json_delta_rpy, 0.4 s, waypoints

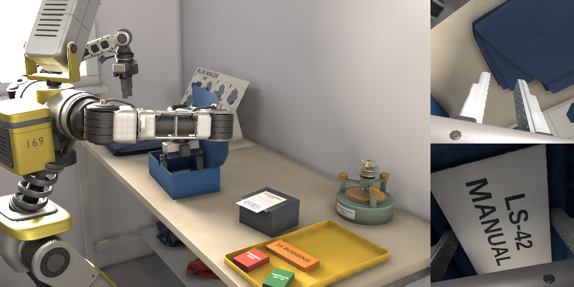R 399 -108 16, -5 -13 -99, 94 -33 0, 110. L 461 281 226, 1 -1 -100, 86 52 0, 30. Base. Camera -563 -1255 612, 66 68 -31, 72 -70 0

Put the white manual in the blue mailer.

{"right": {"position": {"x": -2.5, "y": -6.1, "z": 67.7}, "rotation": {"roll": 0.0, "pitch": 0.1, "yaw": 0.0}, "grip": 0.64}, "left": {"position": {"x": 0.1, "y": 0.0, "z": 0.0}}}
